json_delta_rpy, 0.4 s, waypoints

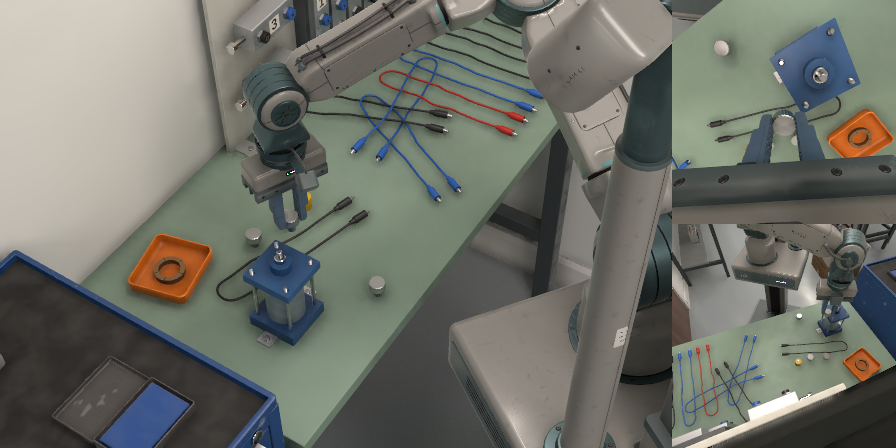R 390 370 163, -1 0 -100, -18 98 0, 23. Base. Camera -678 629 1336, 65 -20 -74, -34 -94 -5

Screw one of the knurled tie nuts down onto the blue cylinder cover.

{"arm": {"position": {"x": -30.9, "y": 57.0, "z": 27.4}, "rotation": {"roll": 0.3, "pitch": 0.0, "yaw": 53.4}, "grip": 0.00}}
